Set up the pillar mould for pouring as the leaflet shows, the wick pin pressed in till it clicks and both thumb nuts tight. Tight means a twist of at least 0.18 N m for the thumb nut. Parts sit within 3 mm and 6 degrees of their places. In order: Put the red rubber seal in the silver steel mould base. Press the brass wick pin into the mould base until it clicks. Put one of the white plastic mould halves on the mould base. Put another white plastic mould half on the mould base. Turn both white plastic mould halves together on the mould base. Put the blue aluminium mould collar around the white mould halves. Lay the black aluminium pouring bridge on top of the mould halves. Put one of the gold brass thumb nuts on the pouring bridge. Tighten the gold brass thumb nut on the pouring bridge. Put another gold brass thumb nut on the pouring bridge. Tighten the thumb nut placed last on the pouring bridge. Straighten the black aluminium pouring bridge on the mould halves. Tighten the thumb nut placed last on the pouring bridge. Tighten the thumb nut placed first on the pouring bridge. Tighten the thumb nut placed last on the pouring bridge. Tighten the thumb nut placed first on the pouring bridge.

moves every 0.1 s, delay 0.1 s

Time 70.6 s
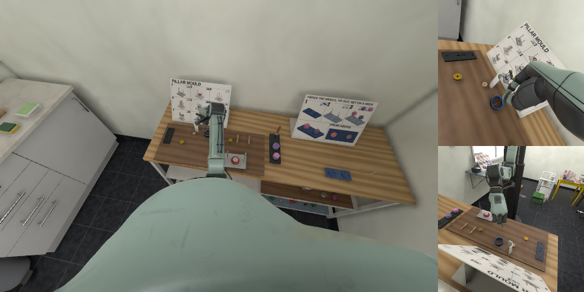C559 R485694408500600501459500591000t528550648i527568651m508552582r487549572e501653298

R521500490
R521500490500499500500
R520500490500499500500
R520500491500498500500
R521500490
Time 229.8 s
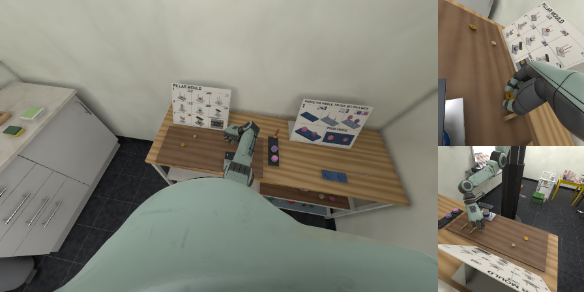C559 R523729403500600500434500575018t520537649i531575650m509575650r487552568e521645306

R501469498
R503468497
R505469493
R508472486
R510476480
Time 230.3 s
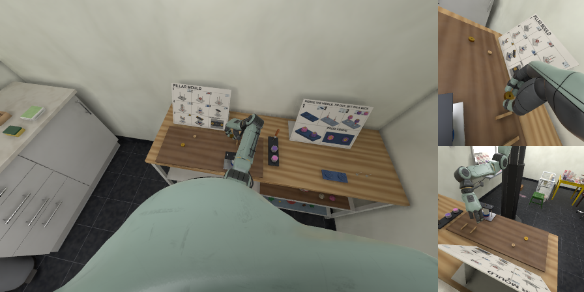C559 R525712400500600501434500575018t520537649i531575650m509575650r487552568e520650300

R512479476
R513481475
R513483475
R513488474
R513492473
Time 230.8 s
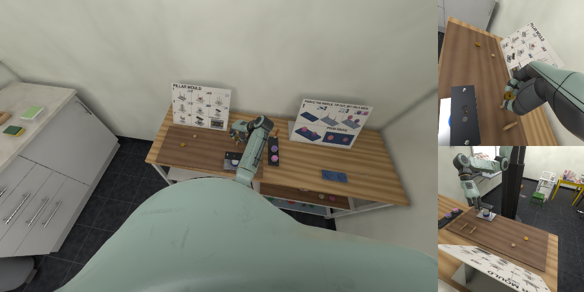C559 R532701387500600501434499575018t520537649i531575650m509575650r487552568e521655290

R514496470
R515500468
R514502468
R514503469
R512505473
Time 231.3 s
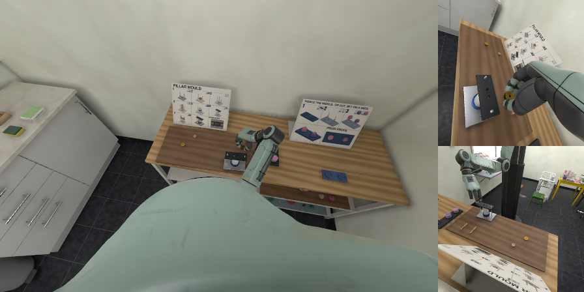C559 R540700370500600501434499575018t520537649i531575650m509575650r487552568e520659279

R509508478
R505511487
R501512495
R500507500
hold
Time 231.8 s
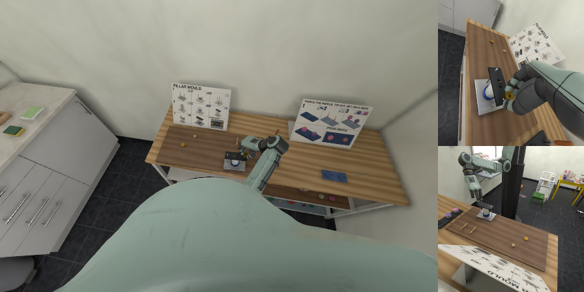C559 R543705362500600500434500575018t520537649i531575650m509575650r487552568e519661272

R500500500
hold
hold
hold
hold
R499501501
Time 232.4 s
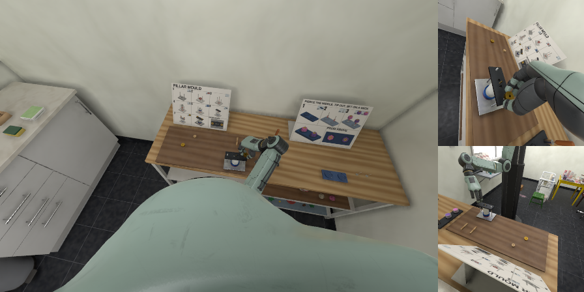C559 R543705362500600500434500575018t520537649i531575650m509575650r487552568e519661272

R499502500
R500502500
R500501500t503516496i498492498m499492497
hold
hold
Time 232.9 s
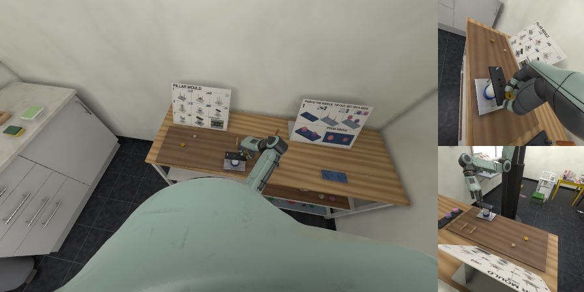C559 R543706362500600500434500575018t521538649i531576650m508574650r487552568e519661272

hold
R500501500
hold
R500501500
R499502500t500515495
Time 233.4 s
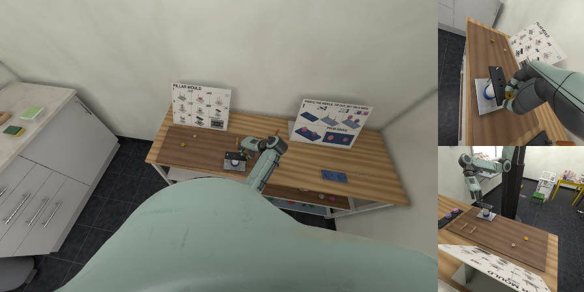C559 R543706362500600500434500575018t521538649i531576650m508574649r487552568e519661272

hold
R500501499
R500501500
hold
hold
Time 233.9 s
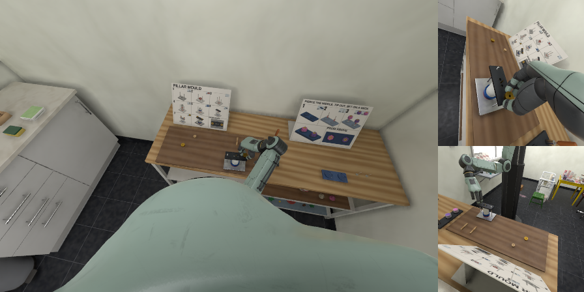C559 R543707362500600500434500575018t520537649i531576650m508574649r487552568e519662272

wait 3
R500501499
R499502499
hold
R500501500
R500501500
R500501500
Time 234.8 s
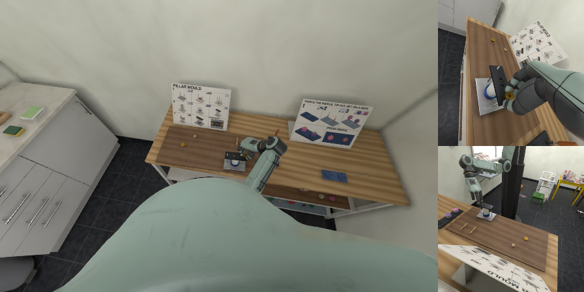C559 R542708362500600500434500575018t520537649i531575650m508574649r487552568e518662272

hold
R500500499
hold
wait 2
R500500500t500515496
R500501500
